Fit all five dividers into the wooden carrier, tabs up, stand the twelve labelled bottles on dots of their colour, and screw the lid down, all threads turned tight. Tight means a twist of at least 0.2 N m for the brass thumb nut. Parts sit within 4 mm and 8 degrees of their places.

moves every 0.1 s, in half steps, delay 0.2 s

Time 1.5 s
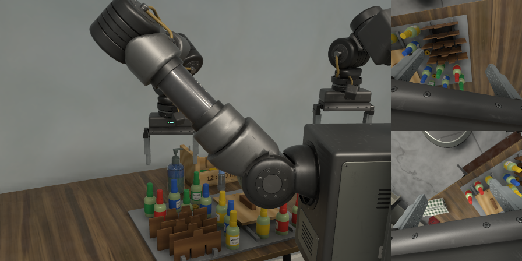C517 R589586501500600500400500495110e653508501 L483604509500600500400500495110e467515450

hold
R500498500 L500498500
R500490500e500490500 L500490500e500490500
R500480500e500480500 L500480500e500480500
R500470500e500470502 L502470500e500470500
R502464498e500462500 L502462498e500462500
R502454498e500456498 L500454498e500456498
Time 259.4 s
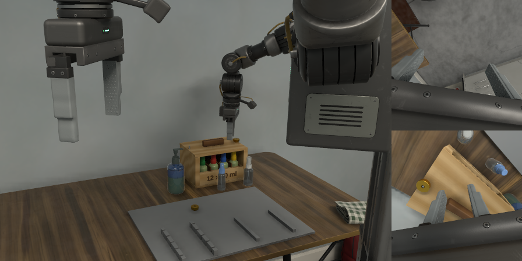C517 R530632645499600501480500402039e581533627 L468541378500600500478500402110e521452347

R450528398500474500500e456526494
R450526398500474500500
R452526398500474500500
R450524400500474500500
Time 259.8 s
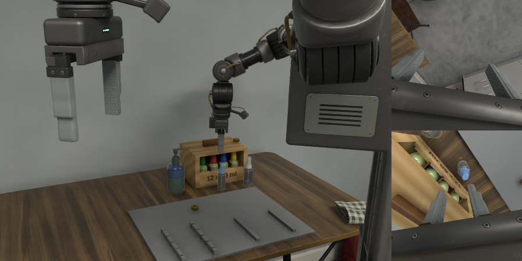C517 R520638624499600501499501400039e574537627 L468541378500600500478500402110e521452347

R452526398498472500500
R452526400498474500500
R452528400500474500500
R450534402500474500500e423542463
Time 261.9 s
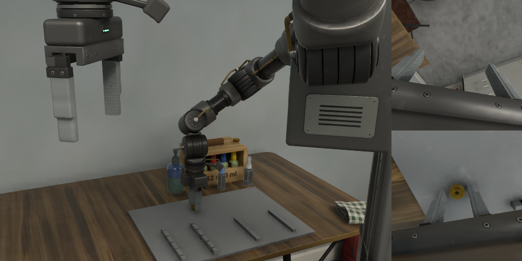C517 R497671576500600500542500409039e541569605 L468541378500600500478500402110e521452347

hold
R500500500500500500481
hold
hold
hold
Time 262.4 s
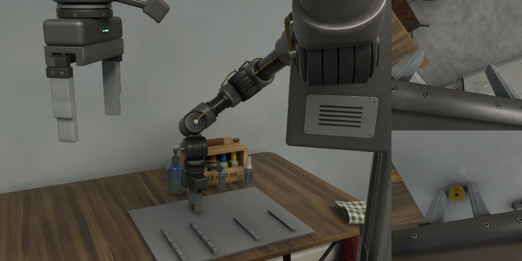C517 R497672576500600500542500409033e540569604 L468541378500600500478500402110e521452347

R500490500
R502472500500500500492
R500444500
R500418500
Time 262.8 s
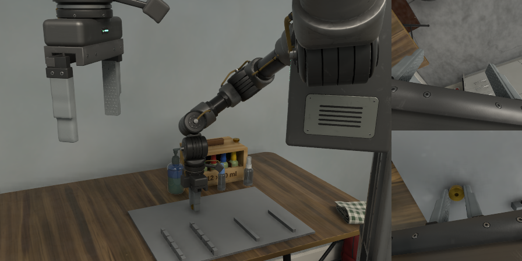C517 R497671576500600500542500409025e540569604 L468541378500600500478500402110e521452347

R500398502e499446530
R500390502e495438530
R498386510500496500500e491422532
R497388526500490498500e489404534
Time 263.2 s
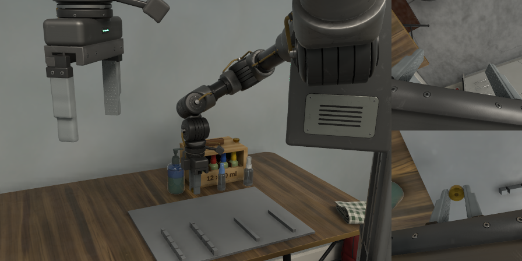C517 R497653576499600500542501409025e541561610 L468540378500600500478500402110e521452347

R496402550500482498500e499400534
R493422576500472498500e515408533
R490450596500466498500e527428529
R488474609500462500500e529456521
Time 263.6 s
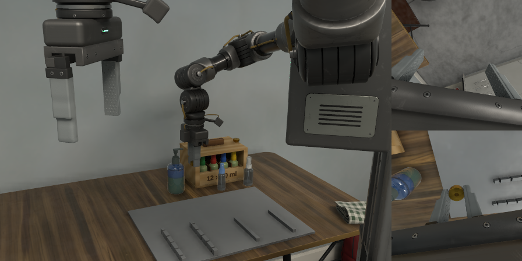C517 R496632583499600500550501413025e540543617 L468541378500600500478500402110e521452347

R488490613500460500500e529476515
R488498613500460500500e518486509
R486500611500460500500e506488504
R486502611502460502500
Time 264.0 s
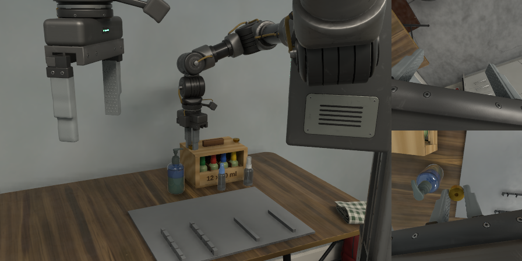C517 R494627605500600500572500430025e546533621 L468540378500600500478500402110e521452347

R488506609502460502500
R488514607502460500500
R489522588502466500500
R492532554502480500500
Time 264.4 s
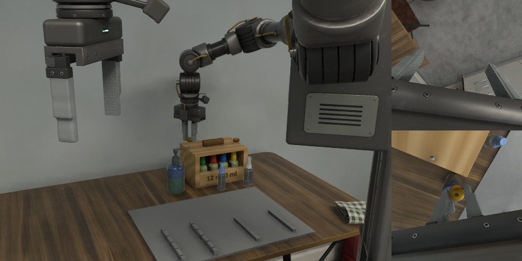C517 R491628628499600499588500453025e546531622 L468541378500600500478500402110e521451347

R497530526502490500500
R498516506
hold
hold
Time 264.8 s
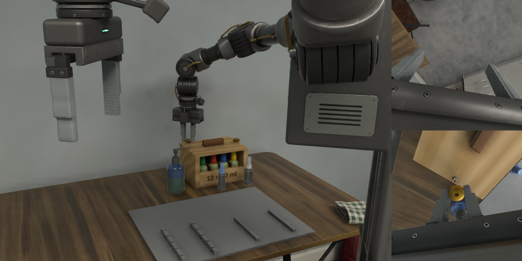C517 R490633638500600500594500465025e540535619 L468541378500600500478500402110e521451347

hold
R500500502
R500504504
R502506506
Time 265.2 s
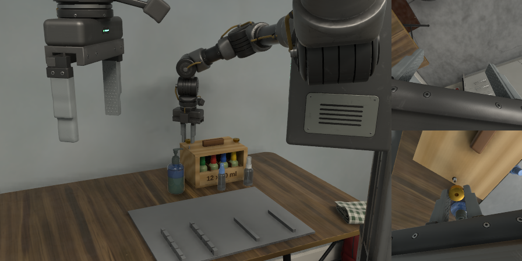C517 R490633638500600500594500465025e540535618 L468541378500600500478500402110e521451347

R504506508
R504506508
R504506508
R502508506
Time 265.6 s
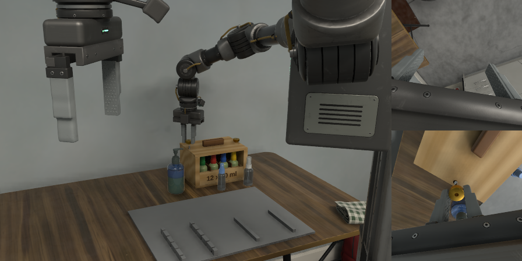C517 R490635640500600500594500465025e540535618 L468541378500600500478500402110e521451347

R502508504
R500510502
R500510502
R500512500
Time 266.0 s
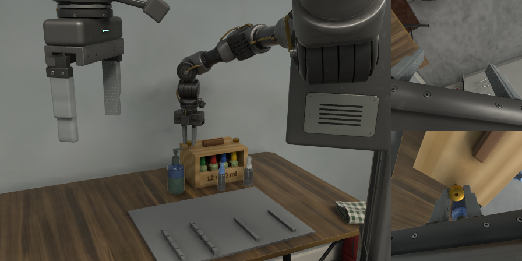C517 R491636641500600500594500465025e539537618 L468541378500600500478500402110e521451347

R500512500
R500510500
R500506500
hold
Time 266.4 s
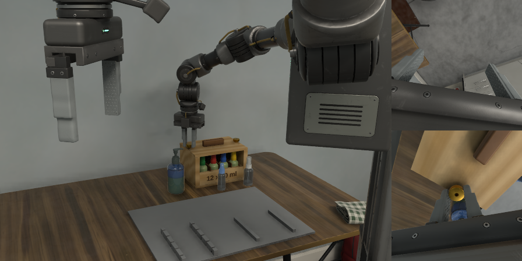C517 R491639641500600500594500465025e539538617 L468541378500600500478500402110e521451347

hold
hold
R500502500500512500505
R500502500500528500500
R500502500500562500500
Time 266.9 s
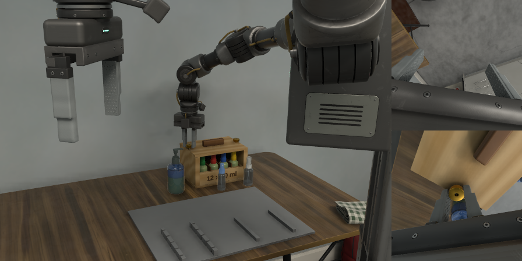C517 R491639641500600500594500465025e538539617 L468541378500600500478500402110e521451347

R500502500500596500500
R500502498500614500500
R500502498500618500500e504512500
R500502498500616500500
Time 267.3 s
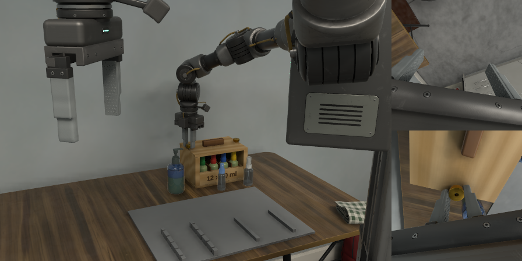C517 R491639641500600500573500431025e539540617 L468541378500600500478500402110e521451347

R502502498498616500500
R502502498498616500500
R502502498500618500500
R502502498500616500500
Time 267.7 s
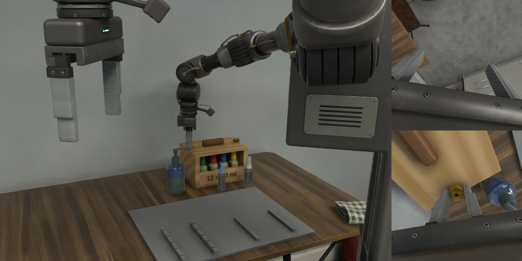C517 R491639641500600500498500400025e540543616 L468541378500600500478500402110e521452347

R502502496500618500500
R500502496498616500500
R500502496498616500500
R500502496498616500500e500510496
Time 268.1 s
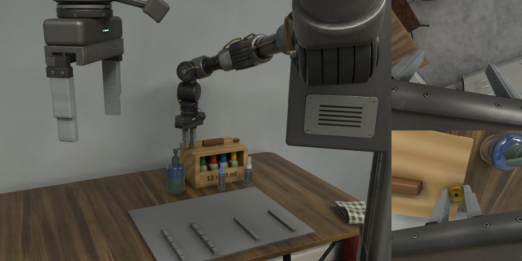C517 R491639641500600500425500434025e541547616 L468541378500600500478500402110e521452347

R500502496500610500500
R500502496500572500500
R500502496500530500500
hold
